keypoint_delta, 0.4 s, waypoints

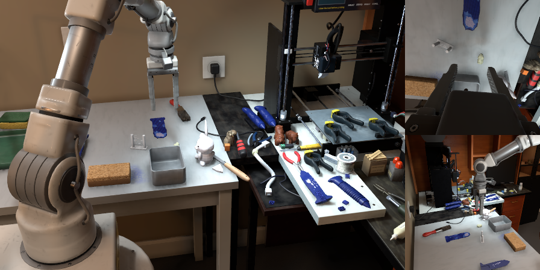R -114 535 1137, 0 100 0, 99 0 17, 53. Camera 675, -1 49 87, 100 1 0

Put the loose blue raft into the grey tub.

R464588621500500500500500500
